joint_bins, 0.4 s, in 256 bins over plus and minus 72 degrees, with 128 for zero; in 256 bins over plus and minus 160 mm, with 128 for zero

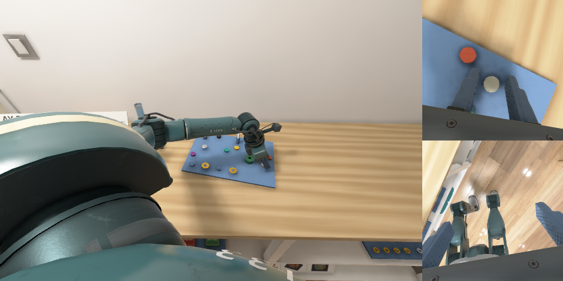R joints 135 46 -106 109 -55 97 -119, 372 -188 396, 0 0 -100, 0 -100 0, 110. L joints 47 47 -58 85 -111 59 -15, 558 239 34, 34 -32 -88, -68 -73 0, 35. Torso joints 400. Base. Head 46 42. Camera 88 60 555, 52 54 -67, 72 -69 0

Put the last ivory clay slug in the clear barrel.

128 128 128 128 128 128 128 255 128 127 128 126 129 127 127 29 128 128 128 128 128 128
